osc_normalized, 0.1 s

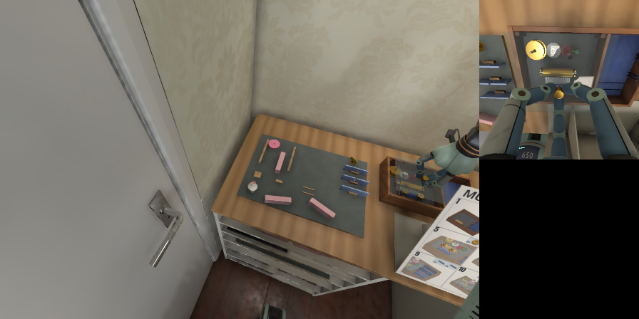R 570 -184 105, 0 2 -100, -48 -88 -2, 12, tips 0 -14 147, 12 7 146, -13 7 147. Base. Camera 40 235 699, 54 20 -82, 36 -93 0

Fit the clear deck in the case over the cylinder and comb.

[0.000, 0.000, 0.000, 0.000, 0.000, 0.000, 1.00, 0.000, 0.000, 0.000, 0.000, 0.000, 0.000, 0.000, 0.000, 0.000, 0.000, 0.000, 0.000]
